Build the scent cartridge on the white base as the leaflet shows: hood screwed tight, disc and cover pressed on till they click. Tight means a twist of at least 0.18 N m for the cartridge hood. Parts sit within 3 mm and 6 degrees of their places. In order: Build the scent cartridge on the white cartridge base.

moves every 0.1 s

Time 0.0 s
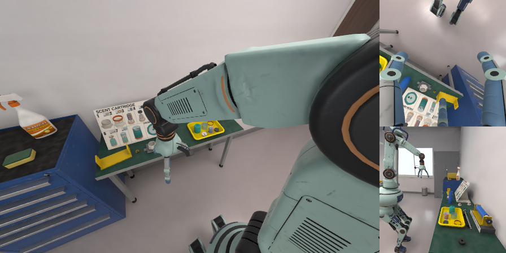C542 R477611322500600500412500452142t500418647i571541647m429541647e535509270

hold
B504499500
B514495500
B527490500
B539485500
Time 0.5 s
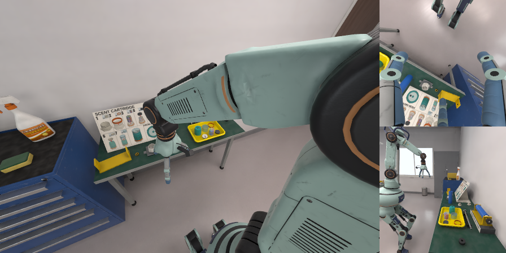C542 R477611322499600500412500452142t500418647i571541647m429541647e535509271

B548481500
B554479499
B556479499
B552481500
B545483500
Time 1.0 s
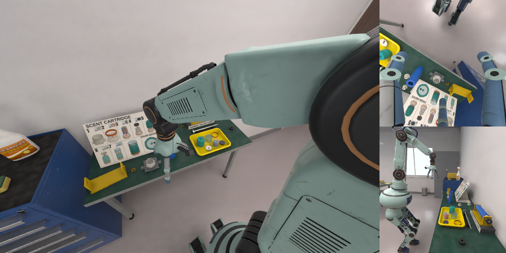C542 R477611322500600500412499452142t500418647i571541647m429541647e535509266

B537486500
B525490500
B512495500
hold
hold
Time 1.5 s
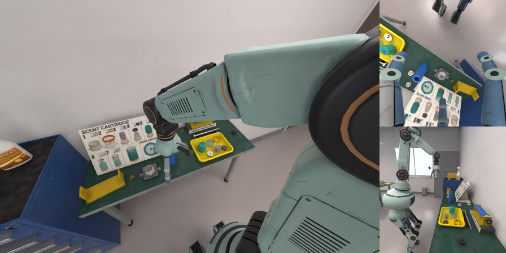C542 R477611322500600500412499452142t500418647i571541647m429541647e535509269

hold
hold
hold
hold
hold
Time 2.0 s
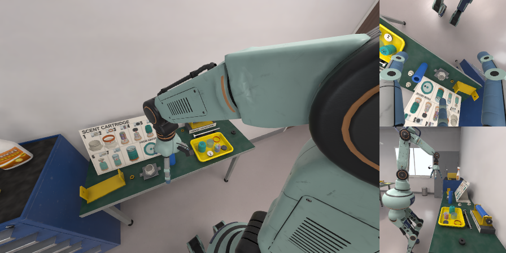C542 R477611322500600500412500452142t500418647i571541647m429541647e535509270

R506504508t500508500i493496500m507496500
R514509518500499500500t500512500i490494500m510494500
R521515528500497500500t500511500i490494500m510495500
R527519535500496500500t500508499i491495499m509495499
R530520539500496500500t500506500i491495500m509495500
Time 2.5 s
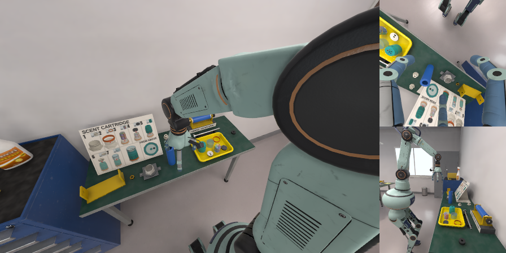C542 R488618336499600499415499448117t500432647i557533647m443533647e532510275

R531521540501496499500t500505500i490495500m509494500
R532522540501496499500t500506500i490494500m510494500
R532522541501495500500t500507500i490494500m510494500
R532522542501495500500t500508500i490494500m510494500
R532522541501495499500t500508500i490494500m510494500
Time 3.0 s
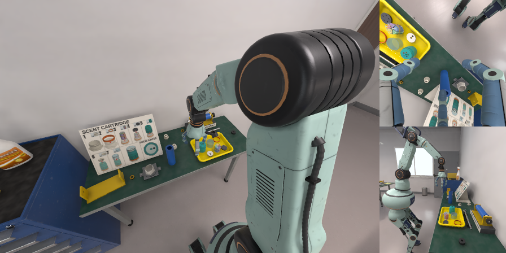C542 R505630359499600499420499440088t500443647i543525647m457525647e528515291

R532522541501494499500t500508500i490494500m510494500
R531521541501494500500t500508500i496498500m504498500
R531521541501495499500t500509500i496498500m504498500
R532522542501495499500t500511500
R532523542501494500500t500506499i489494498m511494498
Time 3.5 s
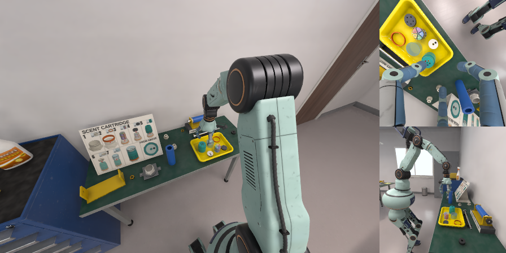C542 R520641379500600499426499433069t500455647i536521647m464521647e531526311

R531522541501495500500t500504500i499499500m501499500
R531522541501495499500t500508499i491495498m509495498
R532522541501495499500t500502500i504502500m496502500
R532522541501495500500i504502500m497502500
R531523541501496500500m495503501
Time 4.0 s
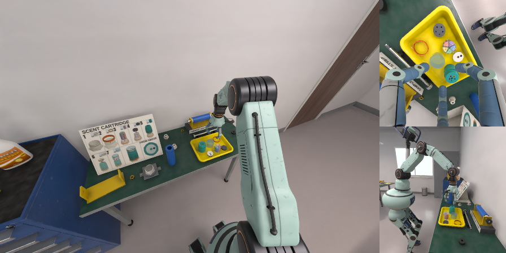C542 R538653402499600499433499426058t500461646i532518646m468518646e538543330

R529525539501496500500
R526526535501497500500
R519524525501498499500
R510519514
R504511507
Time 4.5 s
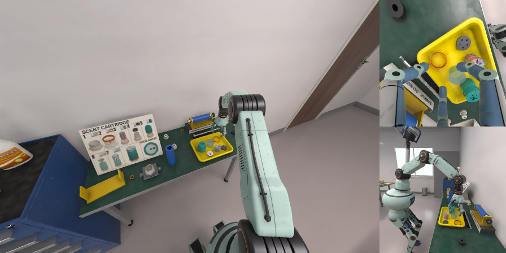C542 R550666418500600499437499423063t500460646i534520646m466520647e544562342

hold
R500500500501500500500
hold
R499501501500498500500
R497507506500490500500
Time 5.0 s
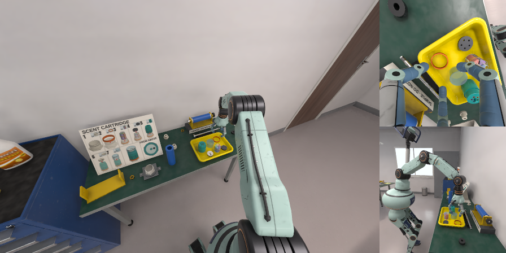C542 R550667419500600500438500422063t500460646i534520646m466520647e544563342

R496514510500483500500
R497524507500488500500
R499532503500495500500
R500534501
R499532500
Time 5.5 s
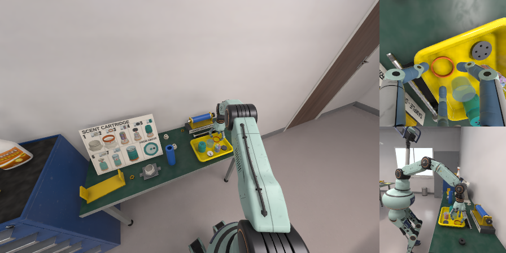C542 R549682421500600499452499412063t500460646i534520646m466520647e544575347

R499524500
R500517499501499500500t500504500i496498500m504498500
R500509500501500500500
Rt500504500m504498500
Rt500504500i496498500m504497500
Rt500501500i498499500m502498500
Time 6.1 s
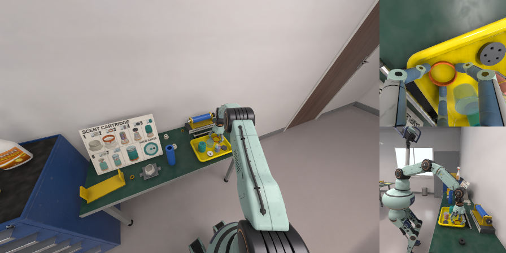C542 R548688422500600500452500412056t500464647i531518646m469518647e544580348

Rt500506499i492495498m509495498
Rt500511497i486491495m515491495
R500499500t500513496i484490494m517490494
R500489500
R500475500i485492495
R500459499500501500500
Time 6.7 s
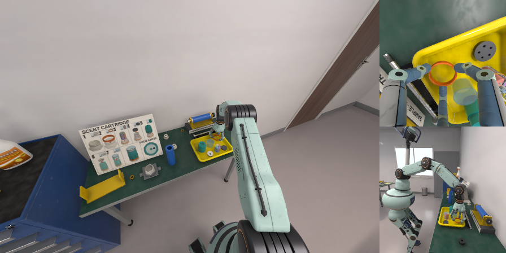C542 R548681421500600500452500412053t500465646i530517646m471517646e544576347

R497449498
R488444493499502500500
R477448487499504500500
R465459481500505500500
R457468475500506500500
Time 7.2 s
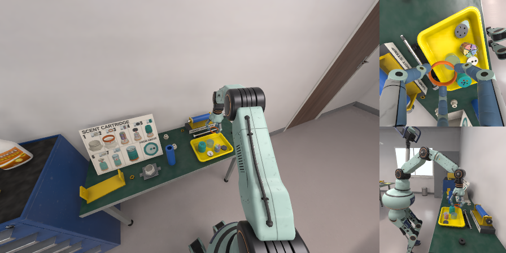C542 R536654414500600501446501416053t500465646i530517646m471517646e539554338

R452478472499506500500
R450486471499506500500
R447491471499507500500
R448493471499508501500
R448494470499507501500
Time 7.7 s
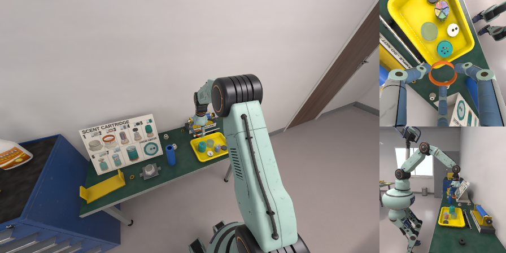C542 R509648398500600500435500424053t500465646i530517646m471517646e526541326

R448495470499507500500
R447495469500508500500
R447494470500508501500
R448494470499507501500
R447495470499507500500
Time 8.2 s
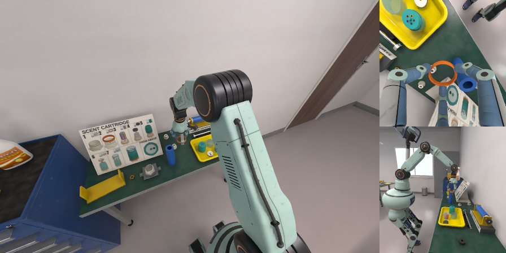C542 R482645382500600500426500433053t500465646i530517646m471517646e514535316

R447495470500507500500
R448494470500507501500
R449494470499507501500
R449496471499507501500
R449505471500506501500
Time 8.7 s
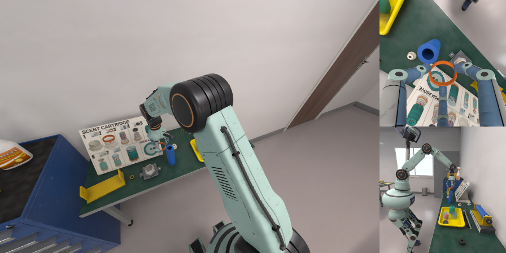C542 R451642363500600500416500445053t500465646i530517646m471517646e502535309

R452516472500506500500
R460531477500505500500
R471545484500504501500
R482553490499503501500
R491553495
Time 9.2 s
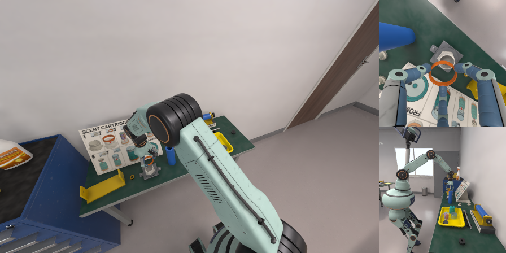C542 R434664353501600499412500452053t500465646i530517646m471517646e488547310

R497543498
R500531499
R501515500501500501500
hold
hold
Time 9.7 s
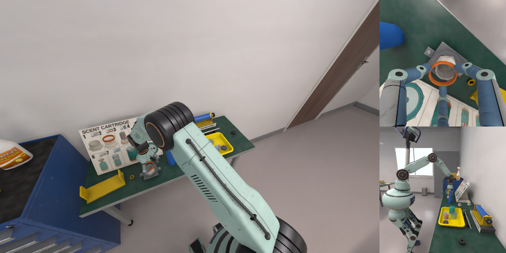C542 R433675353500600500412500452053t500465646i530517646m471517646e484554313

hold
hold
R498501499
R497501497
R497501496
R497501496
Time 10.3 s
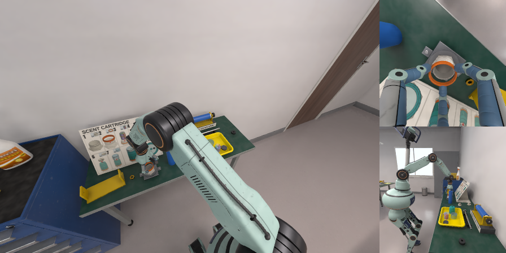C542 R432675352500600500412500452053t500465646i530517646m471517646e484555312

R498503498
R500504500
R501505500
R500505500
R500505500
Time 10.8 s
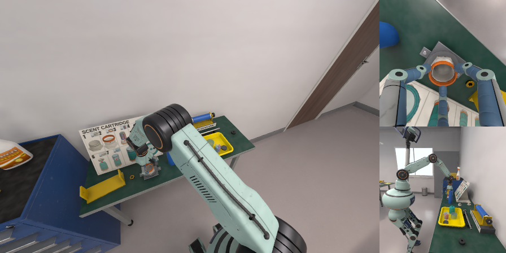C542 R432677352500600500412500452053t500465646i530517646m471517646e483556312

R500505500
R500505500
R500505500
R500505500
R500505500m515489494
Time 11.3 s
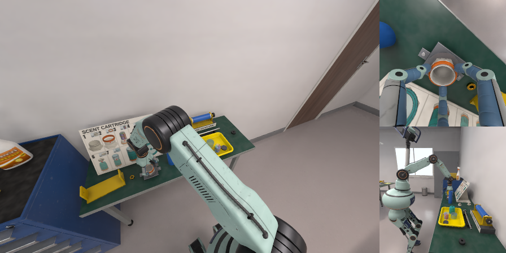C542 R432680351500600500412500452053t500465646i530517646m471517646e482558313

R500505500
R500505500
R500505500
R500506500
R500505500
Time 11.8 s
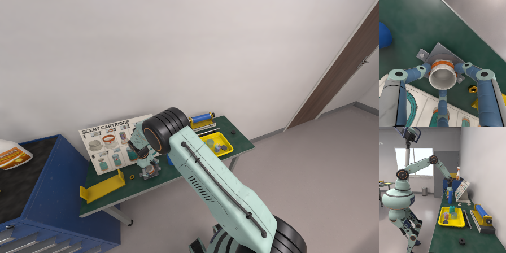C542 R432683352500600500412500452053t500465646i530517646m470517646e481560313

R500504500
R500503500
R500500500
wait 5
Rt500509497i490494497m511493496
R501500499500499500500t500503499i497498499m503498499
Rt500499500i501501500m499501500
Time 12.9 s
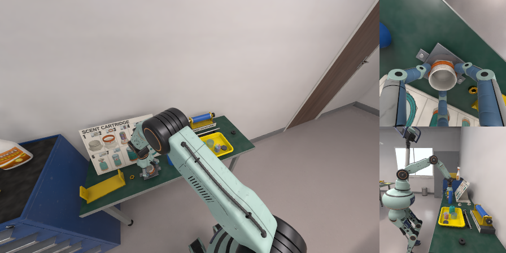C542 R432683351500600500413500451054t500465646i530517646m470517646e481560314

R500500500500501500500t500497500i503502500m497502500
R499499501t500495500i505503500m495503500
R500497500t500492500i507504500m493504500
R500493500t500495500i505503500m495503500
R500488500
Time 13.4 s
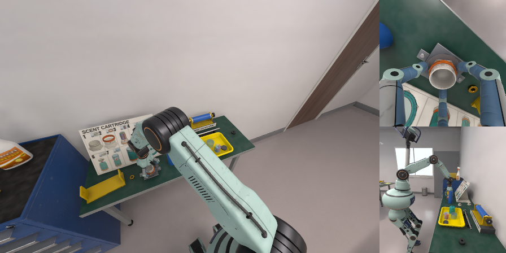C542 R432682351500600500412500452069t500457646i537521646m463521646e482559313

R500482500
R500475500t500505501i495497501m504498501
R500463500t500501500i499499500m502499500
R500452500t500505499i493496499m508496498
R504446501499502500500t500505500i496498500m505497500
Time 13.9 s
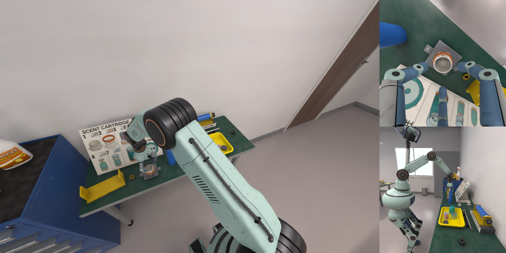C542 R432665351499600500412500452064t500460646i534520646m466520646e486548309

R510446504499505500500t500504500
R523454509500507499500t500504501i497498501m503498501
R536463514500509499500t500502500i497498500m503498500
R546477517500510500500t500508498i490494497m510494497
R551489519499510500500t500503499i496498499m504498499
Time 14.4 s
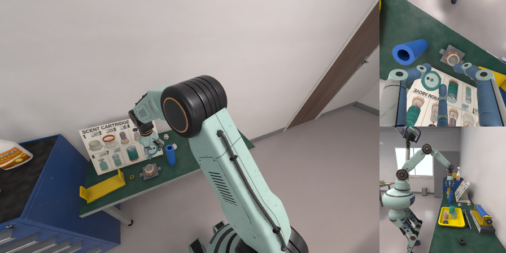C542 R448642357499600500406499465048t500467646i528516646m473516646e500533305

R552498519499510499500t500500501i501501501m498501501
R554503520500511499500
R554506520500512499500t500498501m496502501
R554507520500512499500
R553508519500512499500
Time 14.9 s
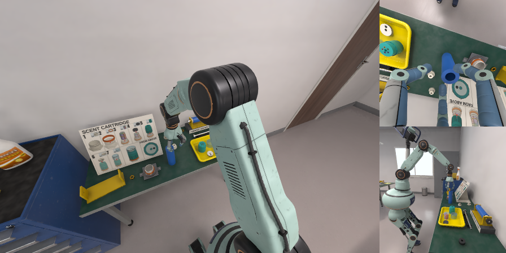C542 R474643367499600500401499483050t500467647i528517647m471517647e513529309

R553507519500512500500
R554507519500512500500
R553507520501512499500
R552507520501511499500
R552507519500511499500
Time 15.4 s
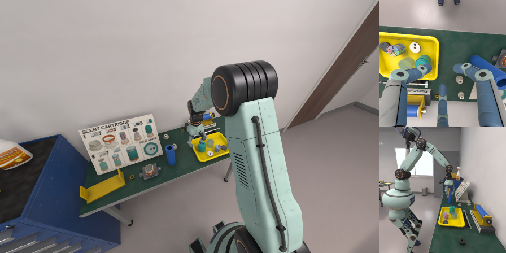C542 R506647380499600500400499508051t500467647i528517647m471517647e524530315

R553507519500511499500
R553508519500510499500
R553510519500509499500
R551514519501509499500
R544522516501508500500
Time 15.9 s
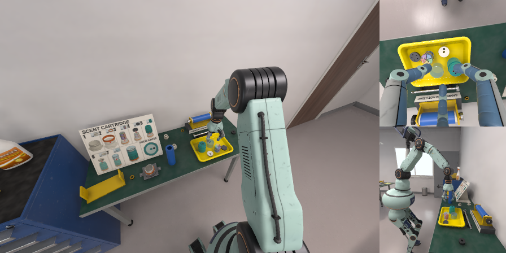C542 R533652389499600499403500526051t500467647i529517647m471517647e536536323

R536528513500506500500
R522527508
R510523503501501499500
R503513501
hold
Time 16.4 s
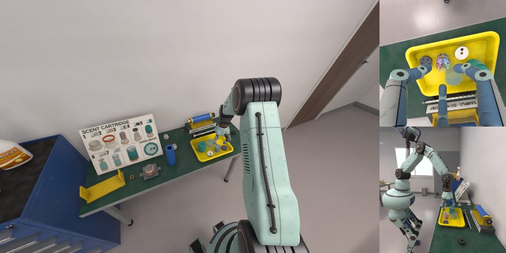C542 R546665395500600500406500533051t500467647i528517647m471517647e541544331

hold
hold
R499510500
R499520499
R499526500
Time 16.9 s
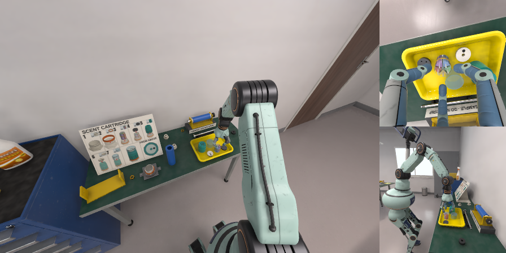C542 R546670395500600500406500533051t500467647i528517647m471517647e541546333

R499526500
R500522500
R500514500500499500500t500505500i496497500m504498500
R500507500
R500502500500501500500t500505500i495497500m504498500
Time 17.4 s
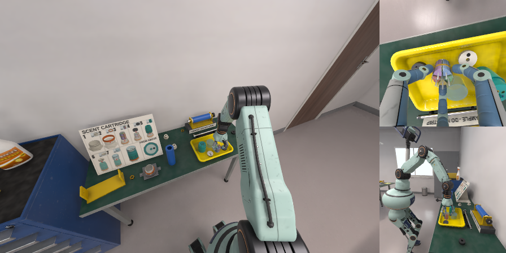C542 R546680395500600500405500532043t500471647i525514647m474515647e541552337

Rt500505500i495497500m504497500
Rt500505500i495497500m504497500
Rt500501500i499500500m504497500
Rt500504498i495497498m504498498
Rt500509496i489493494m511494495
Rt500511496i487492494m512494495
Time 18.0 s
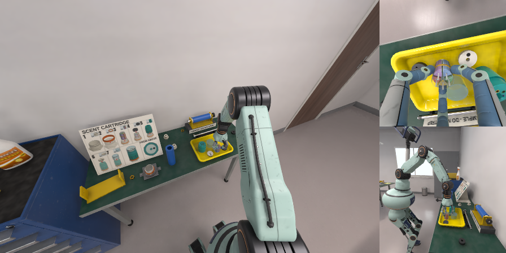C542 R546680395500600500406500533037t500474646i523513647m476513646e541553337

R500498500t500509497
R500489500t500509497
R500477499i488493495
R497462498
R491452497
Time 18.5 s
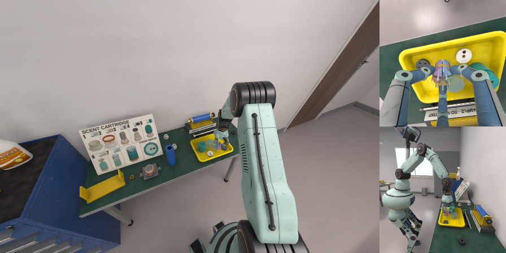C542 R546672394500600500406500533036t500474646i523513646m477513646e541546332

R480451494t500510497i487493495m512493495
R470455489500501500500t500511496i486492494m514492494
R461463486500502500500t500512495i484491493m516491493
R455471484t500513495i483490492
R450477482499501500500
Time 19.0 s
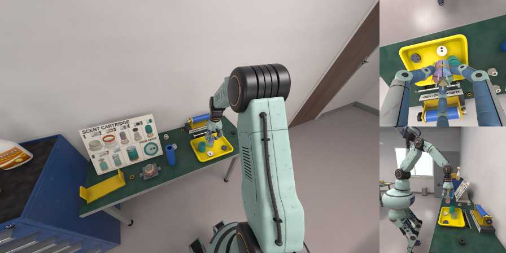C542 R528647388500600501406500535036t500475646i522513646m477513646e533532319

R447482481499502500500
R448486481
R448488481500502501500
R446488481500502501500t500510496i486492494m514493494
R447489481499502501500t500512496i484491493m516492493
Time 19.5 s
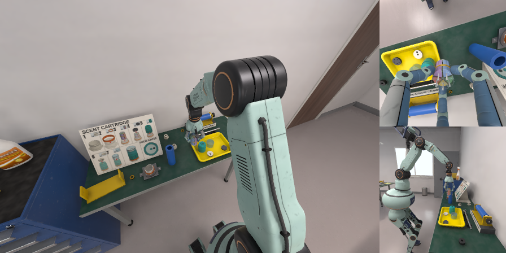C542 R499639377500600501408500538036t500475646i522513646m477513646e522527309

R446488481499502501500t500510496i486492494m514493494
R447488481500502501500t500512496i484491493m516491493
R446488481500502500500t500512495i483490492
R447488481500502500500t500511495i485491493m515492493
R447489481t500512495i483490492m516491492
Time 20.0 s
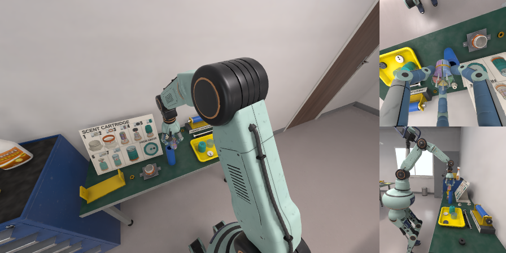C542 R469632366501600501409500542036t500475646i522513646m477513646e512526304

R446489480499502501500t500510496i486492494m514492494
R446492481t500509497i487493495m512494495
R447499481500501501500t500510496i485492494m514493494
R453515484500501501500t500509497i487493495m512494495
R461532486500502501500t500510496i485492493m514493494
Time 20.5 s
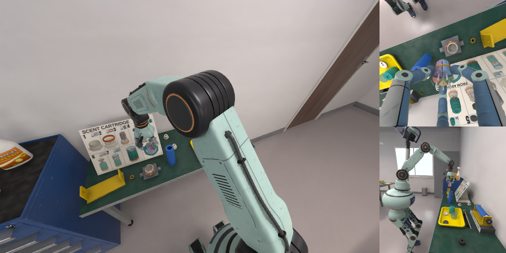C542 R443630356500600500410500544036t500475646i523513646m477513646e499532302

R473546490t500512495i483491492m515492493
R484553495m516491493
R492556498
R497552499
R500541499
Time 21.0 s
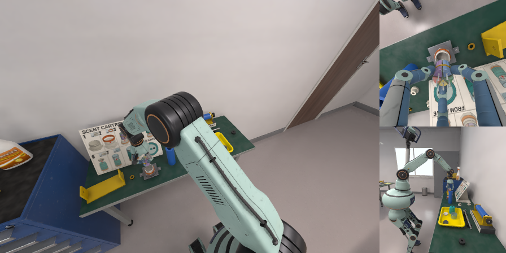C542 R432659351500600500411500545036t500475646i523513646m477513646e488546308

R501528500
R501513501
Rt500510496i485492493m514493494
Rt500508497i488493495m511494495
hold
hold
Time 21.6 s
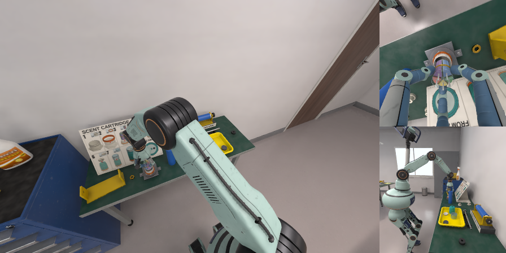C542 R432666352500600500411500545036t500474646i523513646m477513646e486550310

R501501499
R501502499
R501503499
R500505499
R500505500
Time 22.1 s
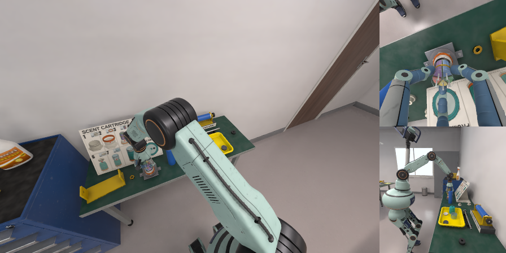C542 R432668351500600500411500545036t500474646i523513646m477513646e485550310

R500505500
R500505500
R500505500
R500505500
R500505500
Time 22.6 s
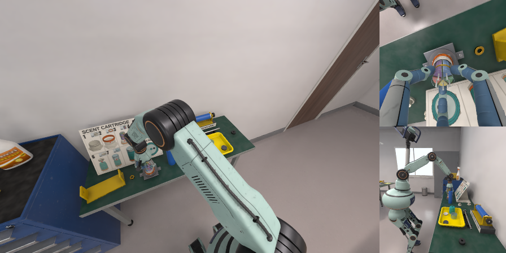C542 R432670351500600500411500545036t500474646i523513646m477513646e485552311

R500505500
R500505500
R500505500
R500504500
R500504500i487494495m511494496
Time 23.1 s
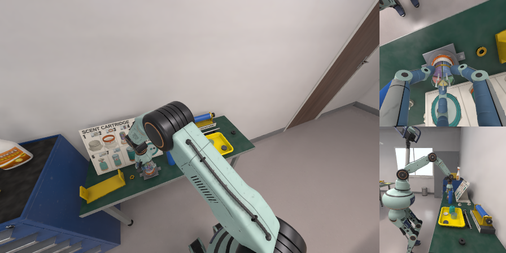C542 R432673351500600500411500545036t500474646i523513646m477513646e484553311

R500505500
R500505500
R500504500
R500503500
R500500500t500509497m513494495
Ri486492494m514493495
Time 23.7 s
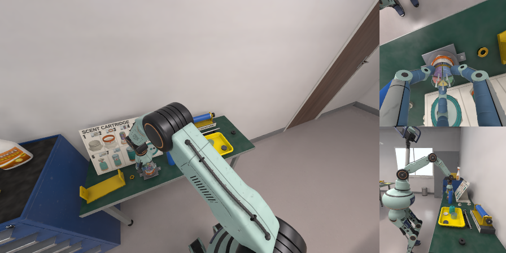C542 R432675351500600500411500545036t500475646i522513646m477513646e483554312

hold
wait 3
Rt500507498i489494496m510495496
R500500500500499500500t500502499i496498499m504498499
Rt500499500i501501500m499501500
R500500500500501500500t500497500i503502500m497502500
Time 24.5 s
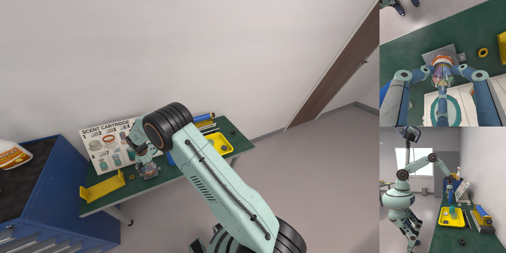C542 R432675351500600500410500544038t500473646i523513647m476514647e483554312

R500499500t500495500i504502500m496503500
R500497500t500493500i507504500m494504500
R500493500i505503500m496502500
R500488500
R500482500
